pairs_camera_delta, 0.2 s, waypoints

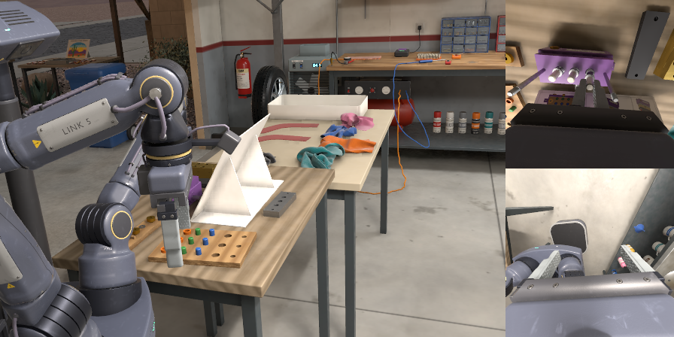R -108 102 779, 6 94 33, 3 33 -94, 110. L -251 -20 1882, 6 94 33, 36 -33 87, 13. Base. Camera 723, -6 -94 -33

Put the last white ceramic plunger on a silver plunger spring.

R: position x=+0 y=+0 z=+0 | L: position x=+0 y=+5 z=+2 rotation rx=+0.1 ry=+0.0 rz=+0.0 grip=-13
